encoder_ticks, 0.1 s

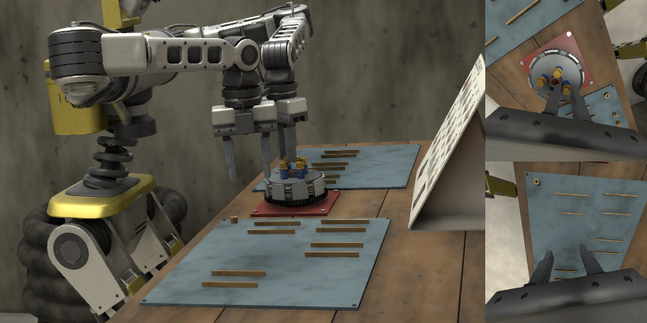R joints 118 63 -118 121 -80 82 126, 371 -261 137, 0 0 -100, 95 30 0, 50. L joints 98 20 -100 109 -85 81 137, 365 22 102, 0 0 -100, -75 66 0, 21. Torso joints 390. Base. Camera 801 -1585 471, -31 93 -22, 95 29 -10
3396,2766,711,3419,1138,2985,3484,50,3162,2278,914,3288,1078,2969,3602,21,390,0,0,2048

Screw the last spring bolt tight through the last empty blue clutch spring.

3396,2766,711,3419,1138,2985,3484,50,3162,2278,914,3288,1078,2969,3619,15,390,0,0,2048
